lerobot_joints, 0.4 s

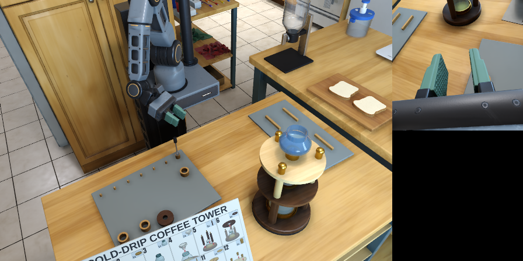R joints 46 13 140 95 63 29, 415 -131 1100, 83 41 -37, 44 -90 0, 33. Torso joints 592. Base. Camera 1201 -455 1837, -65 32 -69, 50 86 -7
{"j1.pos": 46.5, "j2.pos": 12.7, "j3.pos": 140.4, "j4.pos": 95.1, "j5.pos": 63.2, "j6.pos": 28.8, "grip.pos": 35, "t1.pos": 591.8, "forward.pos": 0.0, "left.pos": 0.0, "turn_left.pos": 0.0}

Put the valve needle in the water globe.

{"j1.pos": 53.2, "j2.pos": 26.4, "j3.pos": 140.2, "j4.pos": 93.5, "j5.pos": 68.5, "j6.pos": 14.7, "grip.pos": 35, "t1.pos": 591.9, "forward.pos": 0.0, "left.pos": 0.0, "turn_left.pos": 0.0}
